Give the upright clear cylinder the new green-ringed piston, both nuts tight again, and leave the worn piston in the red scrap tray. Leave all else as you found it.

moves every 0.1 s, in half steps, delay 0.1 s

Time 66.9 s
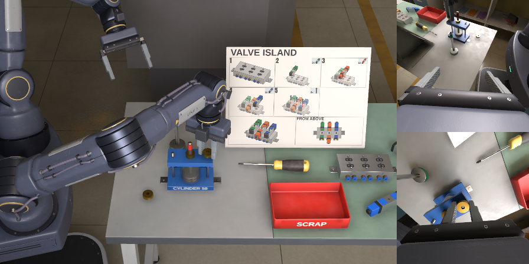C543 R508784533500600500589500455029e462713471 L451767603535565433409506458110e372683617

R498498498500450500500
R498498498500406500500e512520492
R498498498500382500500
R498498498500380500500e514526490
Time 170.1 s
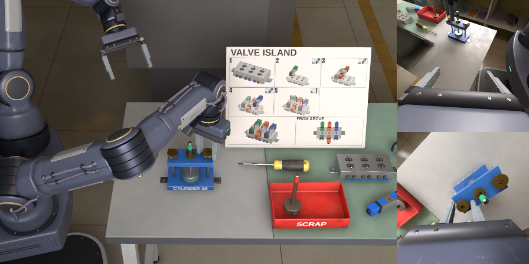C543 R507784533500600500409500542037e465718468 L451767603535565433409506458110e372683617

R498500498500376500500
R500500500500376500500e512528496
R498498500500376498500
R498498498500378500500e510524496
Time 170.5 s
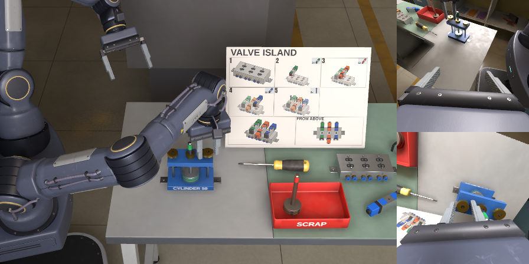C543 R507784533500600500416500446037e467724466 L451767603535565433409506458110e371683617

R498498498500376500500
R498500498500374500500e510524496
R498500500500378498500
R498500498500386500463e508520498
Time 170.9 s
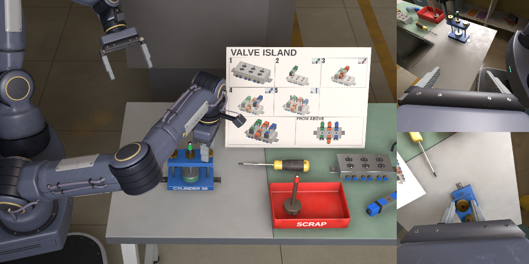C543 R507783533500600500478500402037e468727465 L451767603535565433409506458110e372683617

R498498500500424500500
hold
hold
hold
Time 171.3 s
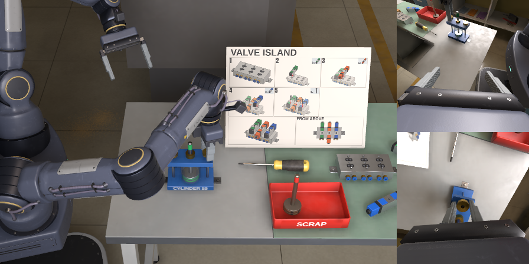C543 R507784533500600500532500405029e469729465 L451767603535565433409506458110e372683617

hold
R498498498500508500500
R498498498500548500500
R498498498500594500500e496490502
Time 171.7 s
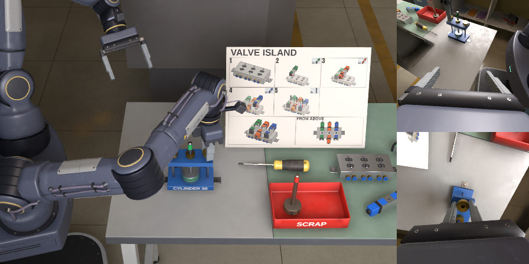C543 R507784533500600500527500404028e469729464 L451767603535565433409506458110e372683617

R498498498500618500500
R498498498500624500500
R498498498500626500500e494480506
R498498498500624500500
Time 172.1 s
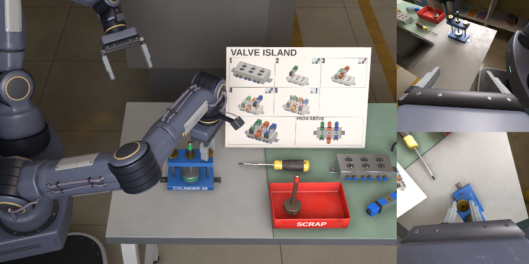C543 R507784533500600500447500415028e468725465 L451767603535565433409506458110e371683617

R498498498500624500500e494482508
R498498498500624500500
R498498498500626500500e492482510
R498498498500622500500
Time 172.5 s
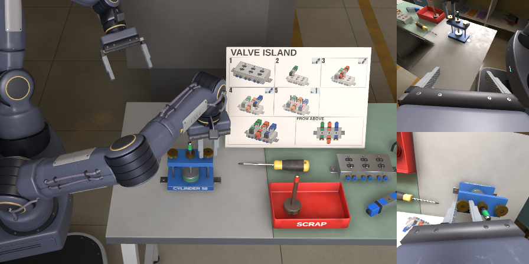C543 R507784533500600500400500499028e466720467 L451767603535565433409506458110e372683617

R498498498500622500500
R498498498500624500500e492480512
R498498498500624500500
R498498498500624500500
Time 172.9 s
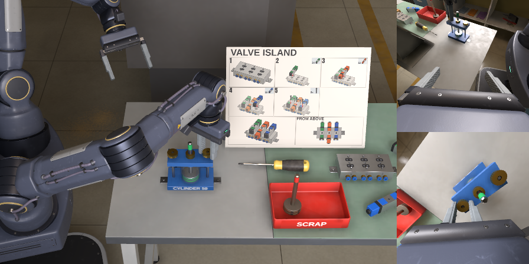C543 R507784533500600500427500568028e464717468 L451767603535565433409506459110e371683617

R498498498500624500500e490480512
R498498498500624500500
R498498498500624500500
R498498498500624500500e490482514
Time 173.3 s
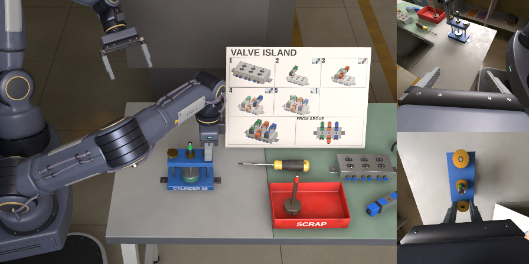C543 R507784533500600500517500598028e461711471 L451767603535565433409506458110e372683617

R498498498500624500500
R498498498500622500500
R498498498500626500500e488482516
R498498498500622500500
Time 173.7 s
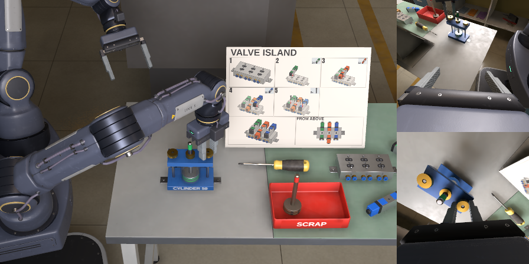C543 R507784533500600500581500558028e459708474 L451767603535565433409506458110e372683617

R498498498500624500500
R498498498500618500510e488484518
R498498498500574498509
R498498498500530498500
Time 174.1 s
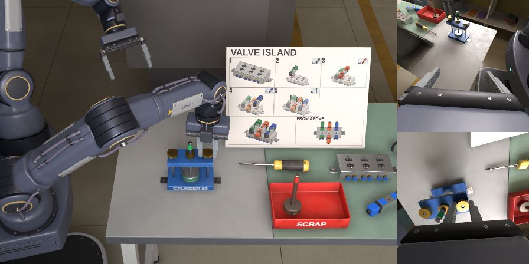C543 R507784533500600500597500476028e456704477 L451767603535565433409506458110e372683617

hold
R498498500500500500500
hold
hold
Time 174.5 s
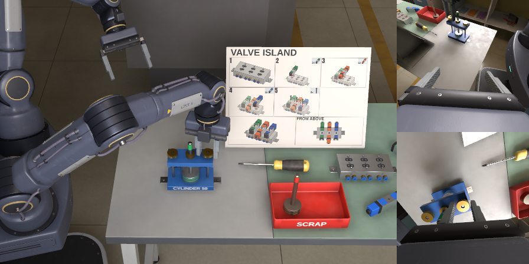C543 R507784533500600500596500473037e456703478 L451767603535565433409506458110e372683617

hold
R498500498500450500500
R498500498500402500500e514518484
R500500498500376500500
R500498498500376500500
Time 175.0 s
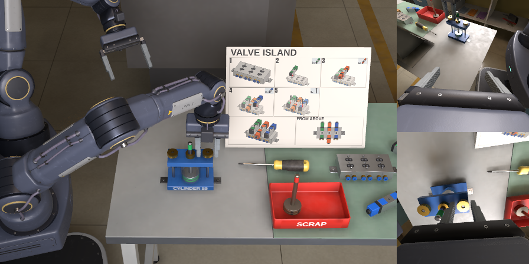C543 R507784533500600500599500517037e458706475 L451767603535565433409506458110e372683617

R498498498500376500500e514522484
R498498498500376500500
R498500498500378500500e516524486
R498498500500376500500
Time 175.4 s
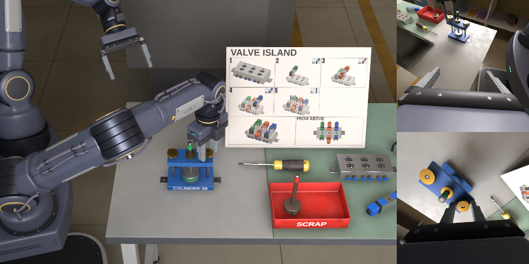C543 R507784533500600500559500581037e460709473 L451767603535565433409506458110e372683617

R498498500498378500500e516526488
R498498500500376500500
R498500498500374500500
R498500498500376500500e512524490
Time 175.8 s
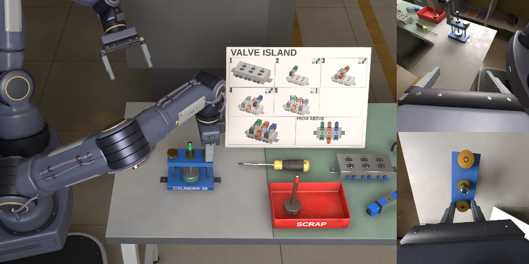C543 R507784533500600500475500597037e462714470 L451767603535565433409506458110e372683617

R498500500500378500500
R500498500500378500500
R498498498500378498500e512522492
R498500498500378498500
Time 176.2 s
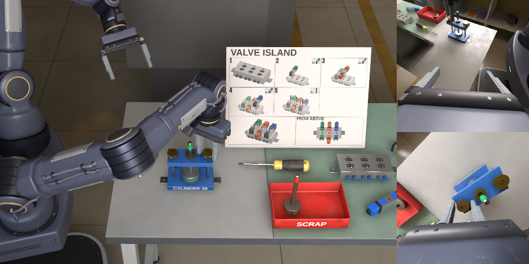C543 R507784533500600500405500531037e465719467 L451767603535565433409506458110e371683617

R498500498500378500500e512524494
R498498500498376500500
R498498500500376500500e512526496
R498498498500376500500
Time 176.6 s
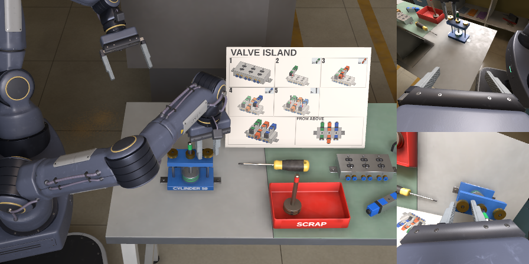C543 R507784533500600500410500456037e467722466 L451767603535565433409506458110e372683617

R500500498500378500500e510526496
R498498500500378498500
R498500500500376500500e510524498
R498498498500386500463
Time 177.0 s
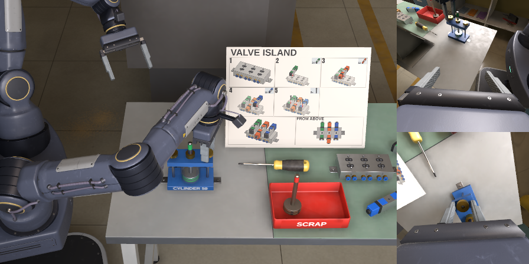C543 R507784533500600500477500403037e468727465 L451767603535565433409506458110e371683617

R498500500500426500500
hold
R498498500
hold
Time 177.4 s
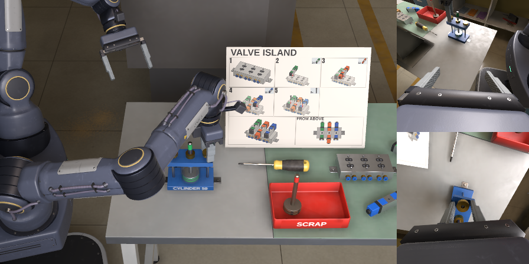C543 R507784533500600500532500405030e469729465 L451767603535565433409506458110e372683617

hold
R500498498500508500500
R500498498500548500500e500498502
R498498498500594500500
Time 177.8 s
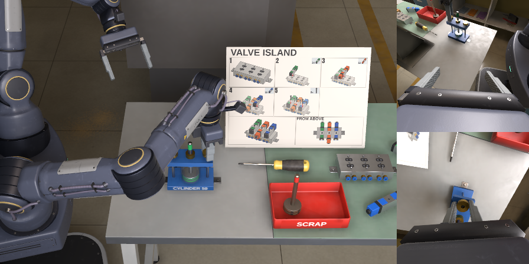C543 R507784533500600500527500404029e469729465 L451767603535565433409506458110e372683617

R500498498500620498500e494484504
R500498498500626498500
R500498498500624500500
R498498498500626500500e492480504
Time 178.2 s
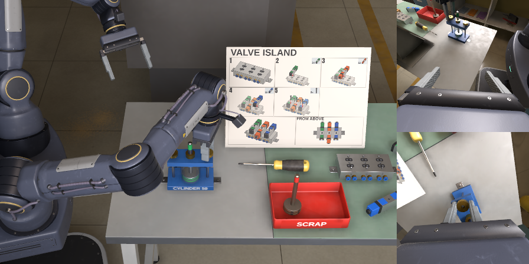C543 R507784533500600500457500410029e468726465 L451767603535565433409506458110e372683617

R498498498500622498500
R498498498500624498500e492482506
R498498498500624500500
R498498498500622500500
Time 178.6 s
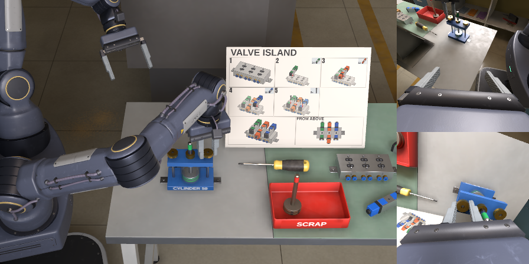C543 R507784533500600500401500488028e466721467 L451767603535565433409506458110e371683617

R498498498500622500500e490478508
R498498498500624500500
R498498498500624500500e492482508
R498498498500624500500
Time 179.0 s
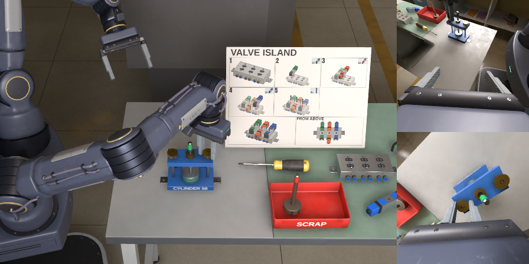C543 R507784533500600500420500560028e464717468 L451767603535565433409506459110e372683617

R498498498500622500500
R498498498500624500500e488480512
R498498498500622498500
R498498498500624498500
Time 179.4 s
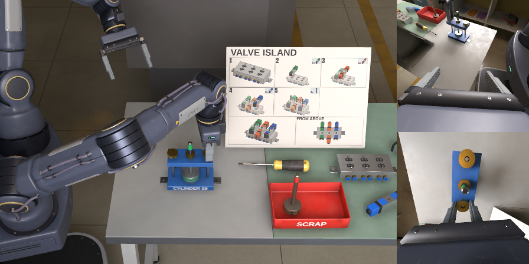C543 R507784533500600500507500600028e461711471 L451767603535565433409506458110e372683617

R498498498500624500500e488482514
R498498498500626500500
R498498498500624500500
R498498498500624500500e490482516
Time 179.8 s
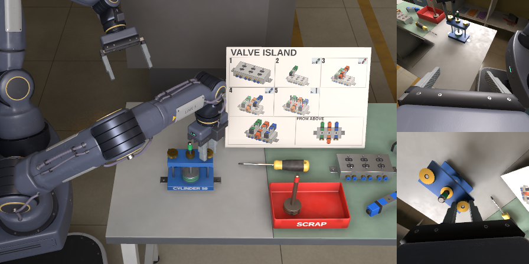C543 R507784533500600500574500567028e459708473 L451767603535565433409506458110e371683617

R498498500500622500500
R498498500500616498510
R498498500500576498508
R498498498500532500500
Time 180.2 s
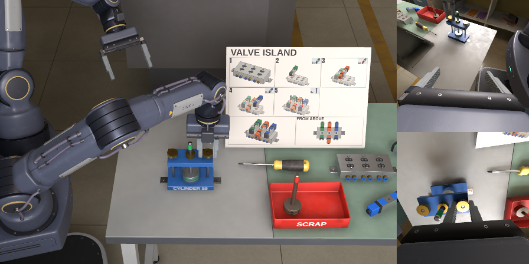C543 R507784533500600500599500487028e456704477 L451767603535565433409506458110e372683617

hold
hold
hold
hold
hold
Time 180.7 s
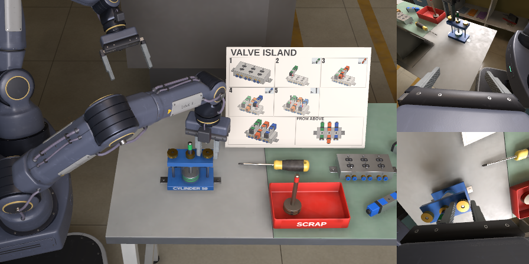C543 R507784533500600500596500473036e456703478 L451767603535565433409506458110e372683617

R498498500500454500500e508514490
R498498500500408500500
R500500498500388500500
R500500498500386500500e516520482
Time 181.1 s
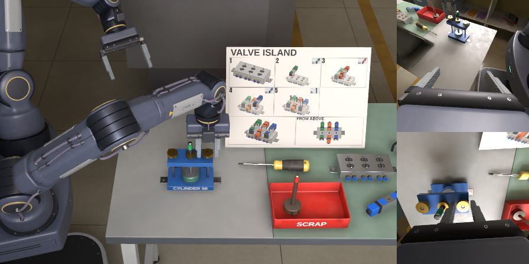C543 R507784533500600500599500515036e457705476 L451767603535565433409506458110e371683617

R498500500500388500500
R498498498500388500500
R498498498500384500500e514522486
R498498498500386500500
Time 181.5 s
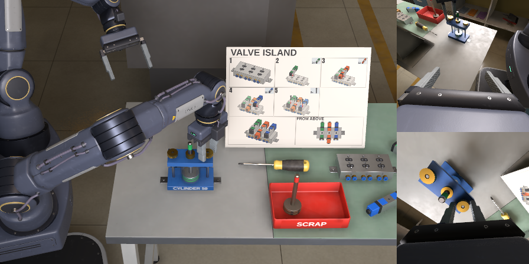C543 R507784533500600500558500581036e460709473 L451767603535565433409506458110e372683617

R498500498500384500500
R498498500500386500500e514522490
R498500500500388500500
R500500500500388500500
